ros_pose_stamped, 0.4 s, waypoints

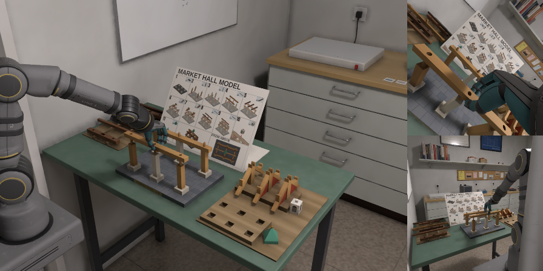R 478 -105 153, 8 4 -100, 100 1 8, 15, tips 13 25 104, 17 53 105, 3 53 105. Base. Camera -319 -925 803, 69 54 -48, 62 -79 0
pose: {position: {x: 0.4784, y: -0.1049, z: 0.1534}, orientation: {x: 0.703, y: 0.710, z: 0.041, w: 0.015}}
gripper: {position: 0.0152}
thumb: {thumb_x: 0.0128, thumb_y: 0.0250, thumb_z: 0.1042}
index: {index_x: 0.0173, index_y: 0.0526, index_z: 0.1054}
middle: {middle_x: 0.0034, middle_y: 0.0530, middle_z: 0.1048}
base: {forward: 0.0000, left: 0.0000, turn_left: 0.000}

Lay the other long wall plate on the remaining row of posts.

pose: {position: {x: 0.4779, y: -0.1056, z: 0.1339}, orientation: {x: 0.703, y: 0.710, z: 0.041, w: 0.015}}
gripper: {position: 0.0004}
thumb: {thumb_x: 0.0138, thumb_y: 0.0380, thumb_z: 0.1000}
index: {index_x: 0.0169, index_y: 0.0442, index_z: 0.1025}
middle: {middle_x: 0.0036, middle_y: 0.0496, middle_z: 0.1036}
base: {forward: -0.0002, left: -0.0002, turn_left: 0.000}
